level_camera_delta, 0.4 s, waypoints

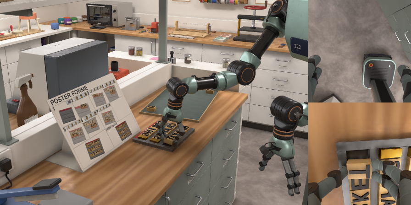R 68 721 1459, -10 99 7, -87 -12 48, 37, tips 0 -28 145, 12 27 147, -12 27 147. L 391 653 1035, 0 100 0, -41 0 91, 126, tips 0 75 145, 12 -74 147, -12 -74 147. Base. Camera 760, 0 36 93, 100 0 0

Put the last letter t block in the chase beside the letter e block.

R500505502494500490485t500509498i500494498m500492499 L500500500 B500500500
